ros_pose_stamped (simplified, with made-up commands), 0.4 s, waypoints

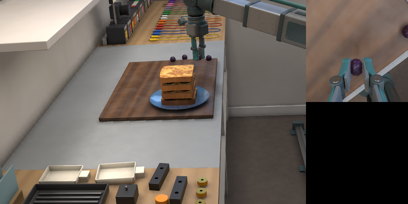R 623 -371 919, 0 0 -100, -68 -73 0, 17. Base. Camera 446 1508 1538, 18 -90 -39, -98 -15 -10
pose: {position: {x: 0.6228, y: -0.3711, z: 0.9188}, orientation: {x: 0.931, y: -0.366, z: 0.001, w: 0.001}}
gripper: {position: 0.0168}
base: {forward: 0.0000, left: 0.0000, turn_left: 0.000}

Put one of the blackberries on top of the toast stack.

pose: {position: {x: 0.6483, y: -0.2357, z: 0.9951}, orientation: {x: 0.931, y: -0.366, z: 0.001, w: 0.001}}
gripper: {position: 0.0161}
base: {forward: 0.0000, left: -0.0002, turn_left: 0.000}
